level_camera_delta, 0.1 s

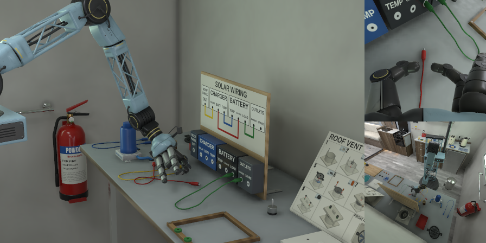R 10 734 2047, 61 70 -38, -37 -17 -91, 24, tips 0 -25 158, 30 121 161, 0 23 160, -30 125 157. Camera 780, 0 25 97, 100 0 0

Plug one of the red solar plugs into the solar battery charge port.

R500500500500500500501t500499500i500503497m500500500r500501500
